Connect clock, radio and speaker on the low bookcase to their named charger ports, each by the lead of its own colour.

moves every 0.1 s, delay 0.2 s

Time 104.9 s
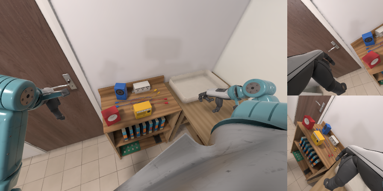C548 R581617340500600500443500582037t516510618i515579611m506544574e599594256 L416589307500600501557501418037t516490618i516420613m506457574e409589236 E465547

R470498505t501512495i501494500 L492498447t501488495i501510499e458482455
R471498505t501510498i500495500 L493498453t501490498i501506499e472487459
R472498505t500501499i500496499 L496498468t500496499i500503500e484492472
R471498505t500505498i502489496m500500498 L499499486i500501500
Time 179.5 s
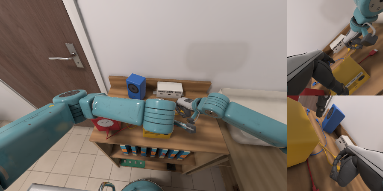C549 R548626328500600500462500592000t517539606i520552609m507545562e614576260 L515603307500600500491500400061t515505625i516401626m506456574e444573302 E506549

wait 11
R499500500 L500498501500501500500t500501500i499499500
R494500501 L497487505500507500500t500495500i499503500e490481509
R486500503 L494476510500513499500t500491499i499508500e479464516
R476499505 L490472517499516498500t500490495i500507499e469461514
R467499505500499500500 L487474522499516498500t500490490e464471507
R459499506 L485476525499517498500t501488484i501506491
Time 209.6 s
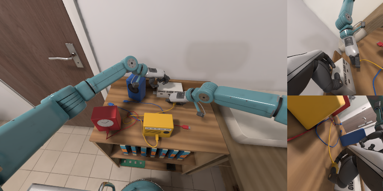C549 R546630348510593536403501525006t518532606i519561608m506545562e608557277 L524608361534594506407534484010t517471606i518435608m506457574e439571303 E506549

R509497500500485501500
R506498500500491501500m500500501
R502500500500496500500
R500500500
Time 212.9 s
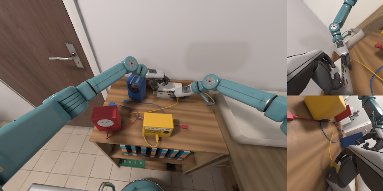C549 R551629357501592539400499505006t518532606i518561608m506545563e604562279 L524609360534594506407534484010t517471606i518435608m506457574e439572303 E506549

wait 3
R501500502
R501500504
R502500505
R502499505
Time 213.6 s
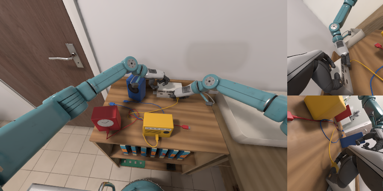C549 R550629357501592539400499504006t518532607i518561608m506545563e603562280 L524609360534594506407534484010t517471606i518435608m506457574e439572303 E506549

R502500504
R502500504
Re499497502
hold
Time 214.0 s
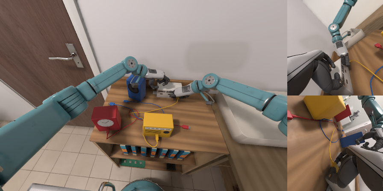C549 R551629358501592539400499504006t519532607i518561608m506545563e603562280 L524609361534594506407534484010t517471606i518435608m506457574e439572303 E506549

hold
hold
hold
Rt502523486i505479485
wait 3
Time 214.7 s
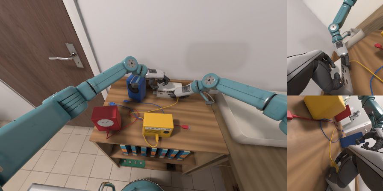C549 R551629358501592539400499504006t519532607i518561608m506545563e603561280 L524609361534594506407534484010t517471606i518435608m506457574e439571303 E506549

hold
L500502502
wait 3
R501500502t501512494i503488493
R500500500t499500500i500499500
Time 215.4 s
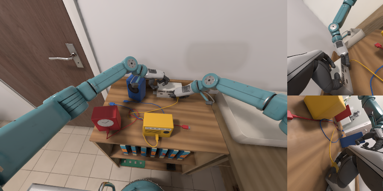C549 R551629358501592539400499504006t519532607i518561608m506545563e603561280 L524609361534594506407534484010t517471606i518435608m506457574e439572303 E506549

Rt500499500i500501500
Rt500498500i499502500
R500500499t500497500i499502500
R500500499t500497500i499503500
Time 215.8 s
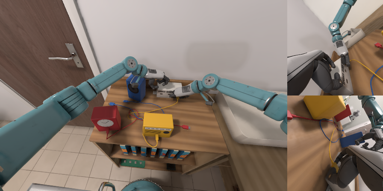C549 R551628358501592540400499505008t518531607i518562608m506545563e603561280 L524609361534594506407534484010t517471606i518435608m506457574e439571303 E506549

Rt499496500i499505500m500499504
Rt499498500m500499506
Ri500502499m500500506
Rm500500506
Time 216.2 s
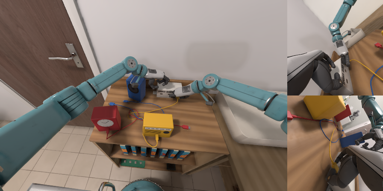C549 R551628357501592539400499505014t518527607i517567608m506544566e604561280 L524609361534594506407534484010t517471606i518435608m506457574e439571303 E506549

Rm500500505
Rm500500504
hold
hold
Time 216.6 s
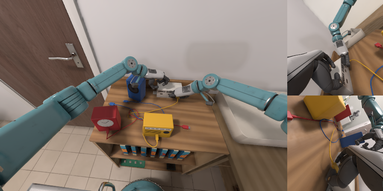C549 R551628357501592539400499505014t517527607i517567607m506544573e604561280 L524609361534594506407534484010t517471606i518435608m506457574e439571303 E506549

R500493498500501500500t500499499
R500487496500503500500
R501486492500509500500t500499500
R501489488500516500500
R500492485501519500500
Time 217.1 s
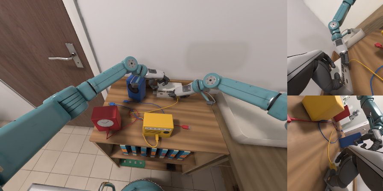C549 R551625356503592539400499508015t517526606i517567607m506544574e607558278 L524609361534594506407534484010t517471606i518435608m506457574e439571303 E506549

R500495482501519500500
R500498481500518500500
R500500482500519500500
R500501482500520500500
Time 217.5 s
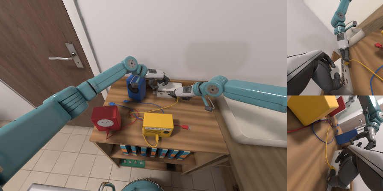C549 R551622348515591538407500537015t517526606i517567607m506544574e613551275 L524609361534594506407534484010t517471606i518435608m506457574e439571303 E506549

R501500483500520500500
R501500483501519500500
R501500483501519499500
R501501483500519499500e498510498
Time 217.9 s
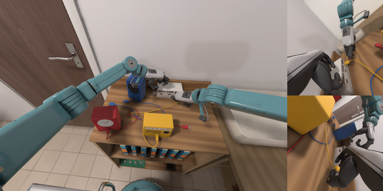C549 R552622341524591533419500559015t517526606i517567607m506544574e616557270 L524609361534594505407534484010t517471606i518435608m506457574e439571303 E506549

R500501483500519499500e496509500
R500501482501519499500e495510501
R501501482500519500500
R501501482500519500500
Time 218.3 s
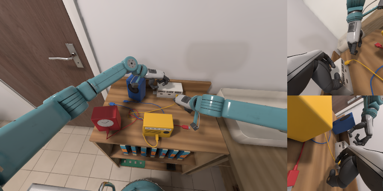C549 R552623333533591526439500579015t517526606i517567607m506544574e614562269 L524609361534594506407534484010t517471606i518435608m506457574e439572303 E506549

R500501482500519499500
R500501482500519499500
R500501482500519499500
R500501481499519499500
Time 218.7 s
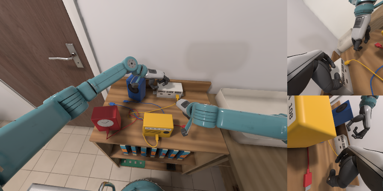C549 R553623324540591514467499595015t517526606i517567607m506544574e611567270 L524609361534594506407534484010t517471606i518435608m506457574e439572303 E506549

R501501482499519498500
R501503484500519498500e485511507
R500506486500518499500e485511506
R500511491500512499500
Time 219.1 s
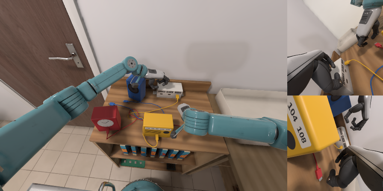C549 R553623317543590503492500600015t517526606i517567607m506544574e605573273 L524609361534594506407534484010t517471606i518435608m506457574e439572303 E506549

R500513497500505499500
R501509500
hold
R500501500
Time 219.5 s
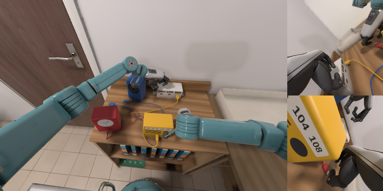C549 R553628313544590497507500600015t517526606i517567607m506544574e601576273 L524609361534594506407534484010t517471606i518435608m506457574e439572303 E506549

hold
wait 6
L500499499
hold
hold
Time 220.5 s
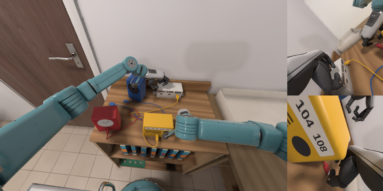C549 R553628313544590497506500600015t517526606i517567607m506544574e601576273 L524609361534594506407534484010t517471606i518435608m506457574e439572303 E506549

hold
R500507499500502500500
R500515499
R500517499499502500500
R501515500
